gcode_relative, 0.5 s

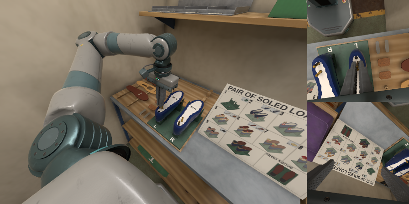R 415 -220 387, 48 26 -84, -47 88 0, 128. L 403 280 183, 0 0 -100, 0 100 0, 6. Base. Camera 115 55 542, 53 49 -69, 68 -73 0

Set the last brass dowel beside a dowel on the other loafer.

T1 G91 G1 X-0.4 Y0.2 Z0.2
T2 G91 G1 X-3.7 Y-0.1 Z-2.3 A0.0 B0.0 C0.0 S0.3
